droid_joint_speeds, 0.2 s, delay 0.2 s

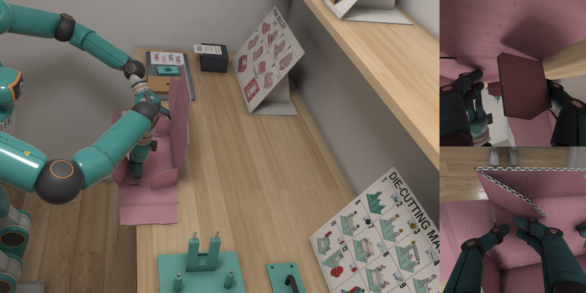R joints 74 39 -60 86 81 -85 -32, 482 -66 850, -8 17 -98, -2 98 18, 9, tips 0 -13 145, 12 12 146, -12 13 146. L joints 54 55 -54 88 109 -33 -151, 556 109 853, 34 -77 -55, 94 32 13, 99, tips 0 59 145, 12 -58 147, -12 -58 147. Torso joints 472. Base. Camera 470 -1025 1723, 20 76 -62, 98 -15 13

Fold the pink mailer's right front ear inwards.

[0.02, 0.00, 0.01, -0.01, 0.02, -0.02, 0.00, 0.88, 0.000, -0.016, 0.004, 0.000, 0.023, 0.005, 0.000, 0.020, 0.004, 0.00, 0.00, 0.00, 0.00, 0.00, 0.00, 0.00, 0.23, 0.000, 0.000, 0.000, 0.000, 0.000, 0.000, 0.000, 0.000, 0.000, 0.000, 0.000, 0.000, 0.00]
